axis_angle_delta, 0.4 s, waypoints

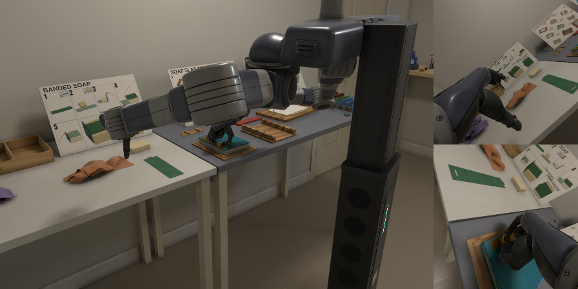R 491 -112 35, 4 3 -100, 89 46 5, 8, tips 17 31 106, 18 62 108, 6 45 63, -10 42 56, -22 41 51. L 472 362 223, 47 -28 -84, -72 43 -55, 96, tips 15 12 123, 21 -106 124, 4 -106 125, -13 -107 122, -28 -104 102. Base. Camera -331 941 583, 58 -73 -38, -79 -62 -2

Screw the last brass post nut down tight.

right position: -0.2 0.1 0.1; rotation: 0.00 -0.01 -1.00 46.3; gripper: 0.0; thumb: 0.2 0.7 -0.3; index: 0.1 -0.9 -0.5; middle: 0.0 0.0 0.0; ring: 0.0 0.0 0.0; little: 0.1 -0.1 0.1
left position: 0.0 0.1 0.0; rotation: -0.77 0.63 0.08 0.1; thumb: 0.0 0.0 0.0
base: 0.0 0.0 0.0
